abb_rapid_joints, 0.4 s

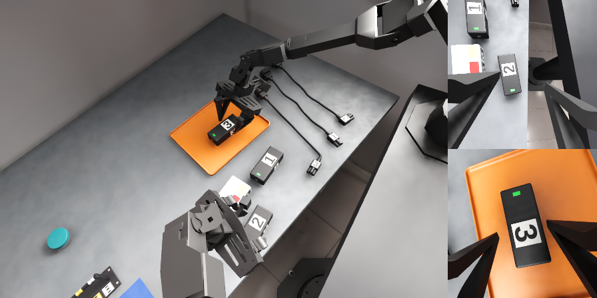R joints 20 44 68 28 55 110, 583 -198 39, 12 45 -88, 97 -25 0, 66. L joints 46 27 80 29 67 104, 349 44 135, -21 -42 -88, -93 38 4, 61. Camera 266 140 660, 38 -35 -85, -81 -57 -13
T_ROB_R: MoveAbsJ [19.9,44.4,67.7,28.1,54.6,110.2], vmax, fine, tool0;
T_ROB_R: g_MoveTo 65.6;
T_ROB_L: MoveAbsJ [45.7,26.9,79.7,29.0,66.6,104.0], vmax, fine, tool0;
T_ROB_L: g_MoveTo 60.5;

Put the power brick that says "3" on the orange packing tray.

T_ROB_R: MoveAbsJ [18.3,37.4,67.6,27.2,60.8,111.8], vmax, fine, tool0;
T_ROB_R: g_MoveTo 65.5;
